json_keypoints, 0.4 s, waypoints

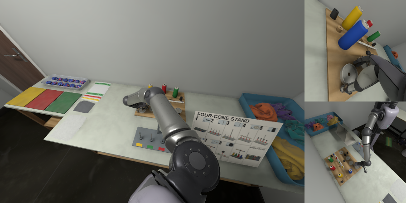R 530 -365 27, 0 0 -100, -27 -96 0, 68, tips 13 -1 104, 20 80 106, 5 80 105, -8 34 55. Base. Head -45 49. Camera 106 -58 716, 46 -47 -75, -71 -70 0
{"arm": {"points": [530.5, -364.9, 146.8, 542.1, -322.9, 26.7, 518.3, -407.6, 26.9], "thumb": [12.7, -0.9, 104.4], "index": [20.2, 79.6, 105.5], "middle": [5.2, 79.7, 105.3], "ring": [-8.3, 33.8, 55.1]}, "base": [0.0, 0.0, 0.000], "head": [-0.791, 0.849]}

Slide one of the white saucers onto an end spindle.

{"arm": {"points": [530.2, -364.8, 140.8, 541.0, -326.7, 20.7, 519.5, -403.6, 21.0], "thumb": [12.7, 4.1, 104.4], "index": [20.2, 76.0, 105.5], "middle": [5.2, 75.2, 105.3], "ring": [-8.6, 34.0, 54.6]}, "base": [-0.1, -0.1, 0.000]}
